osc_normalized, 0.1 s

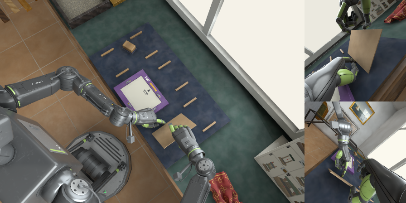R 438 -335 114, 24 36 -90, 26 87 41, 29, tips 16 17 107, 16 78 108, 6 44 74, -10 40 66, -21 39 60. L 413 -215 17, 3 -16 -99, -84 54 -11, 0, tips 33 -78 94, 28 -110 122, 5 -40 64, -10 -38 58, -22 -38 54. Base. Camera 259 -359 1042, 23 20 -95, 64 -77 -1

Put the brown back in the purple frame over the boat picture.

[0.009, 0.039, 0.035, 0.032, -0.044, -0.020, 0.40, 0.000, 0.000, 0.000, 0.000, 0.000, 0.000, 0.000, 0.000, 0.000, 0.000, 0.000, 0.000, 0.000, 0.000, 0.000, 0.002, 0.000, 0.002, -0.001, -0.007, 0.002, 1.00, 0.000, 0.000, 0.000, 0.000, 0.000, 0.000, 0.000, 0.000, 0.000, 0.000, 0.000, 0.000, 0.000, 0.000, 0.000, 0.000, 0.000, 0.000]
